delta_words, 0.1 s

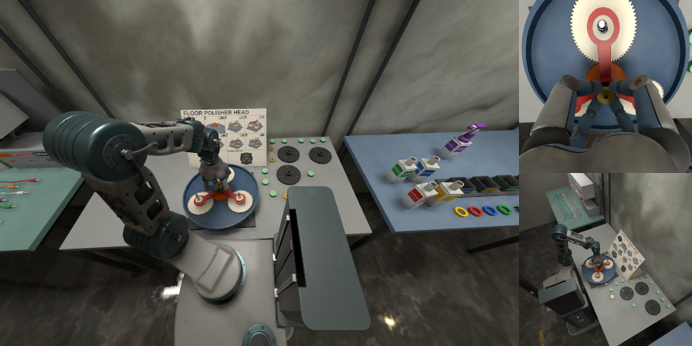R -175 625 422, 0 100 -1, 72 -1 -70, 22, tips 0 -21 156, 21 0 156, 0 21 157, -20 0 157. Base. Head -90 52. Camera 743, 0 79 62, 100 0 0

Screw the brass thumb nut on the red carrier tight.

R up 1 cw 26 close 5t500499500i501500500m500501500r499500500 B500500500 E501500
